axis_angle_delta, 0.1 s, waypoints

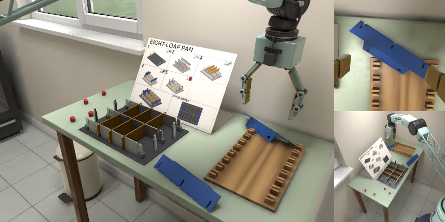R 952 -551 118, 5 1 -100, -7 -100 -1, 150. Base. Camera 105 -791 542, 69 55 -47, 62 -78 -1

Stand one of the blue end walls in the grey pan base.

position: 0.8 0.1 0.0; rotation: -0.67 -0.61 0.41 1.1
base: 0.0 0.0 0.0
